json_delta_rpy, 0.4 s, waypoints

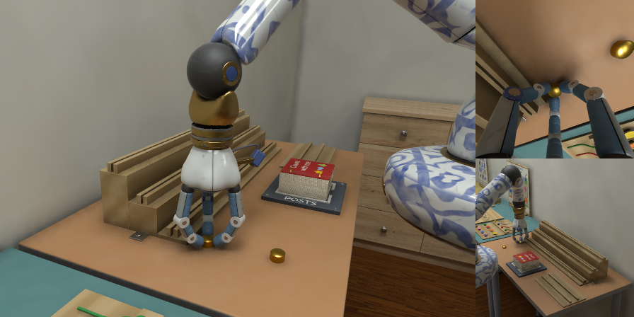R 480 279 17, 1 1 -100, -49 87 1, 17, tips 0 -16 145, 14 8 146, -15 8 146. Base. Camera 277 701 301, 34 -89 -31, -93 -37 5

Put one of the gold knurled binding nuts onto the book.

{"arm": {"position": {"x": -1.3, "y": -2.0, "z": 7.4}, "rotation": {"roll": 0.0, "pitch": 0.0, "yaw": 0.5}, "grip": 0.02, "thumb": {"thumb_x": 0.0, "thumb_y": 9.2, "thumb_z": -4.6}, "index": {"index_x": -15.0, "index_y": -7.9, "index_z": -8.0}, "middle": {"middle_x": 14.8, "middle_y": -7.2, "middle_z": -8.0}}, "base": {"forward": 0.0, "left": -0.2, "turn_left": 0.0}}
